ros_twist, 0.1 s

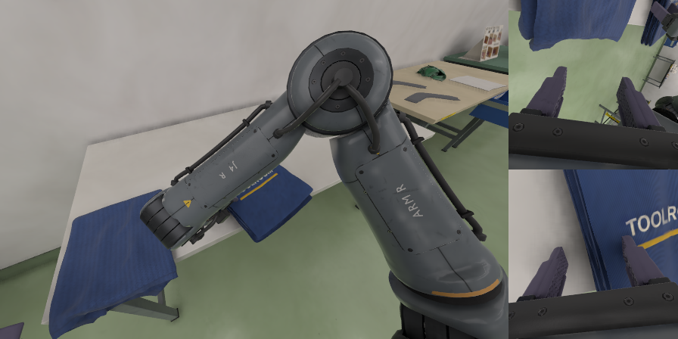R 505 -191 849, 28 -48 -83, -10 -87 47, 70. L 502 266 908, -20 -76 -62, -16 -60 79, 65. Base. Head -43 46. Camera 219 -56 1333, 51 -48 -72, -68 -73 0

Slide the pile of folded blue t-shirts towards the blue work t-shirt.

right_twist: {linear: {x: -0.009, y: 0.061, z: 0.002}, angular: {x: 0.01, y: 0.04, z: 0.08}}
right_gripper: {position: 0.069}
left_twist: {linear: {x: 0.000, y: 0.000, z: 0.000}, angular: {x: 0.00, y: 0.00, z: 0.00}}
left_gripper: {position: 0.065}
cmd_vel: {linear: {x: 0.000, y: 0.000}, angular: {z: 0.00}}
head: {pan: 0.00, tilt: 0.00}
